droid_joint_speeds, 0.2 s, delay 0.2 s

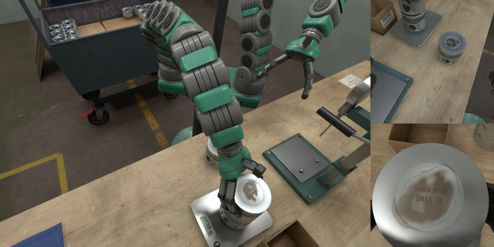R joints 22 14 -28 7 58 22 57, 741 188 166, 33 47 -82, 82 -57 0, 92, tips 0 -56 146, 12 52 147, -12 53 146. L joints 48 -10 21 36 9 15 26, 397 258 276, 70 -31 -64, -41 -91 0, 126, tips 0 75 145, 12 -74 147, -12 -74 147. Camera 946 67 665, -62 -14 -77, -24 97 2

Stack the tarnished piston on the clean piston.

[0.00, 0.00, 0.00, 0.00, 0.00, 0.00, 0.00, 0.24, 0.000, -0.008, -0.002, 0.000, 0.012, -0.002, 0.000, 0.012, -0.002, 0.00, 0.00, 0.00, 0.00, 0.00, 0.00, 0.00, 0.00, 0.000, 0.000, 0.000, 0.000, 0.000, 0.000, 0.000, 0.000, 0.000]
